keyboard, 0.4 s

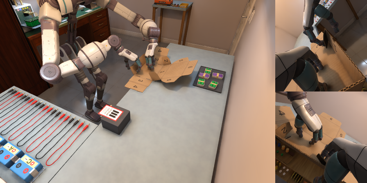R -39 703 1075, 10 99 5, 92 -8 -39, 60, tips 21 18 153, 30 99 155, 5 98 155. L 110 717 1135, 26 96 -14, 39 3 92, 45, tips 21 -25 153, 30 -89 154, 5 -91 154. Base. Camera 1582, -1 66 75, 100 1 0

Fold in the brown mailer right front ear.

R> d9 r6 w2 e1 j1 x1 L> z3
